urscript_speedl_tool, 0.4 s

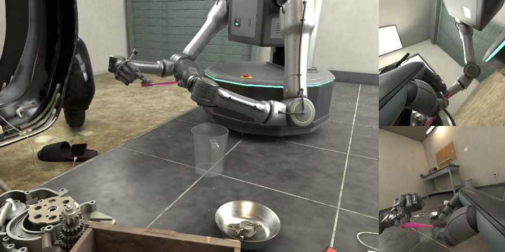R -175 238 1177, 77 47 -43, -21 -46 -87, 10, tips 17 37 148, 18 76 149, 8 53 75, -12 51 67, -26 49 61. L -33 233 1150, -44 49 76, 4 85 -53, 1, tips 18 -45 147, 28 -64 149, 7 -64 149, -12 -50 67, -26 -49 61. Camera 485, 0 34 94, 100 -1 0

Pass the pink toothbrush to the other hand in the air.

speedl(in_tool([0.029, 0.089, -0.096, -0.22, -0.32, 0.18]), a=5) # right
rq_move(192) # right
set_thumb([0.000, -0.032, 0.000]) # right
set_index([0.000, 0.029, 0.000]) # right
set_middle([0.000, 0.000, 0.019]) # right
set_ring([0.001, -0.004, 0.013]) # right
set_little([0.000, -0.003, 0.013]) # right
speedl(in_tool([-0.013, -0.007, -0.045, -0.07, -0.07, -0.39]), a=5) # left
rq_move(255) # left
set_thumb([0.000, 0.000, 0.000]) # left
set_index([0.000, 0.000, 0.000]) # left
set_middle([0.000, 0.000, 0.000]) # left
set_ring([-0.002, -0.004, -0.001]) # left
set_little([0.000, 0.000, 0.000]) # left
